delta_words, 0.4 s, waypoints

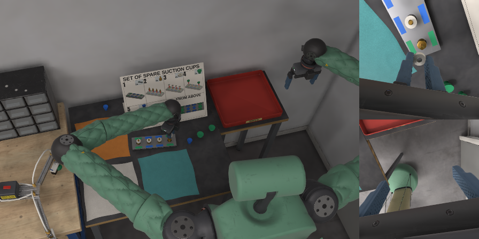R 570 1333 1117, 0 100 0, 96 0 26, 110. L 17 1660 1052, 0 100 0, 49 0 87, 20. Base. Camera 2602, 3 82 57, 100 -4 0

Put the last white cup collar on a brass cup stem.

R right 0 L left 4 down 2 away 6 cw 1 close 20 B500500500
